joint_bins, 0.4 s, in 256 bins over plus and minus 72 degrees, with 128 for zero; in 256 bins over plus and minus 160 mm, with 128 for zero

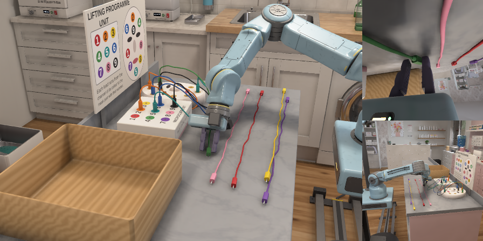R joints 29 70 72 110 -72 39 -34, 529 236 16, 1 57 -82, -100 1 0, 23. Torso joints 506. Base. Camera 341 1142 554, 26 -86 -44, -96 -29 0

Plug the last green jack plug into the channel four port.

128 128 128 127 128 129 127 0 128 128 128 128
